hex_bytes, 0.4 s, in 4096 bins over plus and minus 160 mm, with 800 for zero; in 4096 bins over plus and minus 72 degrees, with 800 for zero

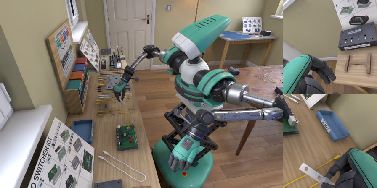R -146 708 1026, 0 100 -2, -75 -1 -66, 1, tips 16 35 124, 16 57 125, 7 46 63, -10 43 56, -22 42 50. L 147 603 423, -1 100 0, 71 1 70, 22, tips 15 -28 124, 24 -65 125, 7 -65 125, -10 -40 66, -21 -39 59. Base. Camera 805, 0 54 84, 100 -1 0

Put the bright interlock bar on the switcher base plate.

C25A288387FF80293AFFF800800800800800800800800800800800800800800800800800800800800800C59800800800800800800800800800800800800800800800800800800
